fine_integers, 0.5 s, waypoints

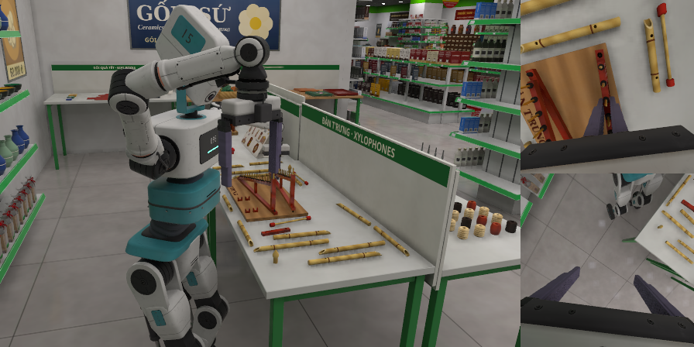R 420 -429 448, 0 0 -100, 50 87 0, 128. L 190 687 56, 1 -2 -100, 89 46 0, 13. Base. Camera 688 -1266 739, -27 91 -31, 96 29 2
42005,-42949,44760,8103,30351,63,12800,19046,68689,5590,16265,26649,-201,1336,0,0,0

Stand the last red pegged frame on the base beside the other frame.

42008,-42947,44766,8104,30352,63,12800,19072,68668,3963,16329,26648,-184,42,0,-4,-4
